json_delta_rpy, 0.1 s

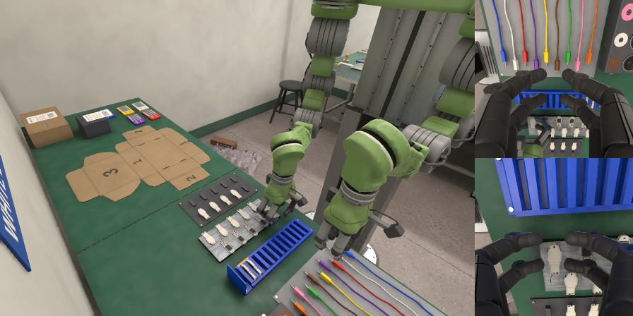R 436 -37 24, 0 1 -100, 100 -3 0, 23, tips 19 -20 130, 18 20 131, -18 20 130, -18 -20 131. L 505 172 162, 0 0 -100, 100 0 0, 18, tips 18 17 147, 18 -17 146, -18 -17 146, -18 17 146. Base. Camera 897 277 636, -55 -60 -59, -75 66 2

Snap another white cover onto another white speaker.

{"right": {"position": {"x": 0.4, "y": 2.0, "z": 0.3}, "rotation": {"roll": 4.1, "pitch": -0.3, "yaw": 0.0}, "grip": 0.11, "middle": {"middle_x": 0.0, "middle_y": -1.1, "middle_z": -0.8}}, "left": {"grip": 0.15}}
